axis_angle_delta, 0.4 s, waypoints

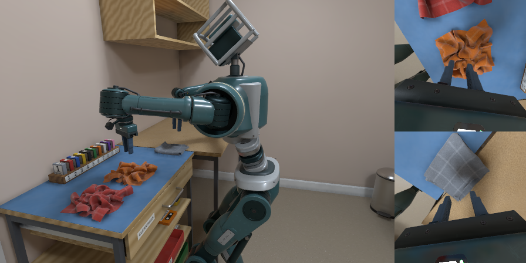R 426 -317 932, 8 0 -100, 82 -57 7, 44. L 480 105 937, 0 -1 -100, 89 -45 0, 28. Base. Camera -139 973 1303, 31 -91 -27, -95 -31 -2

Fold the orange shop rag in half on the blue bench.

right position: 0.0 7.6 -0.2; rotation: 0.04 0.13 -0.99 10.9
left position: 3.1 -2.7 -0.1; rotation: 0.00 -0.02 -1.00 18.0; gripper: 3.2
base: 0.0 0.0 0.0
